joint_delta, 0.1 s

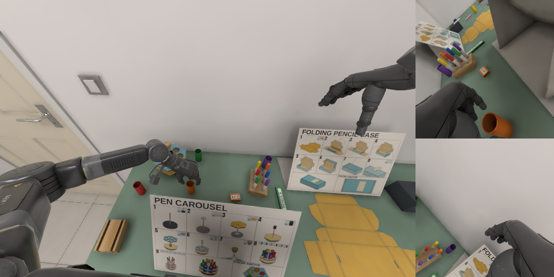R joints 88 70 -51 117 87 -91 30, 405 -301 459, 0 0 -100, 97 26 0, 96, tips 15 -12 123, 21 106 124, 4 106 125, -13 107 122, -28 104 102. L joints 55 47 -79 101 90 -51 -46, 379 111 85, 0 0 -100, -1 100 0, 31, tips 15 -15 124, 15 -79 125, 6 -44 74, -10 -40 66, -21 -39 59. Torso joints 397. Base. Head 5 46. Camera 71 6 690, 69 6 -72, 9 -100 0

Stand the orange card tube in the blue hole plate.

Rt500500500r500500500 L489496498488497509488501t500499500i500500500m500500500r500499500l500500500 B500500500 E500500
